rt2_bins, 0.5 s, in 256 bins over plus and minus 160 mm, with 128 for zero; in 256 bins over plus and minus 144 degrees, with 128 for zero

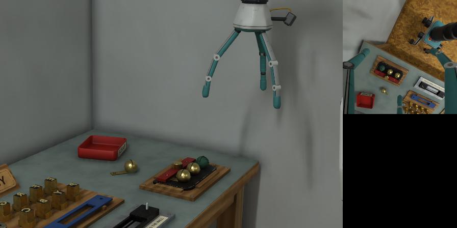R 380 -338 241, 0 0 -100, 0 100 0, 175, tips 0 -96 200, 83 48 200, -83 48 200. Base. Camera -67 831 534, 47 -84 -27, -87 -49 3

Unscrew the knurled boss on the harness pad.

0 128 129 128 128 128 128 0 128 128 128 128 128 128 128 128 128 171 211 123
